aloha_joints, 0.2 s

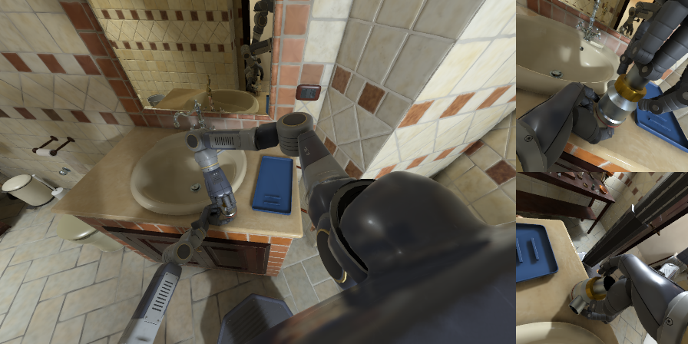R joints 22 83 -101 60 115 -104 -137, 455 -148 124, 0 1 -100, -100 7 0, 56, tips 15 12 124, 24 83 126, 7 82 126, -10 40 66, -21 39 60. L joints 27 17 -72 76 58 -21 26, 458 -137 28, -11 -86 -50, -99 13 0, 32, tips 15 -14 124, 15 -79 125, 6 -45 63, -10 -42 56, -22 -41 51. Torso joints 710. Base. Head -35 48. Camera 100 -45 671, 55 -38 -75, -57 -82 0
[0.476, 0.304, -1.259, 1.325, 1.006, -0.363, 0.449, 0.34, 0.015, -0.014, 0.124, 0.015, -0.079, 0.125, 0.006, -0.045, 0.063, -0.010, -0.042, 0.056, -0.022, -0.041, 0.051, 0.385, 1.451, -1.765, 1.042, 2.005, -1.821, -2.395, 0.58, 0.015, 0.012, 0.124, 0.024, 0.083, 0.126, 0.007, 0.082, 0.126, -0.010, 0.040, 0.066, -0.021, 0.039, 0.060, 0.710, 0.000, 0.000, 0.000, -0.604, 0.840]

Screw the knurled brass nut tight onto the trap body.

[0.475, 0.304, -1.256, 1.329, 0.996, -0.367, 0.458, 0.18, 0.019, -0.048, 0.116, 0.019, -0.048, 0.117, 0.007, -0.045, 0.063, -0.010, -0.043, 0.056, -0.021, -0.041, 0.051, 0.284, 1.490, -1.830, 1.063, 1.886, -1.901, -2.711, 0.58, 0.015, 0.011, 0.124, 0.024, 0.082, 0.126, 0.007, 0.082, 0.126, -0.010, 0.040, 0.066, -0.022, 0.039, 0.060, 0.709, 0.000, 0.000, 0.000, -0.603, 0.840]
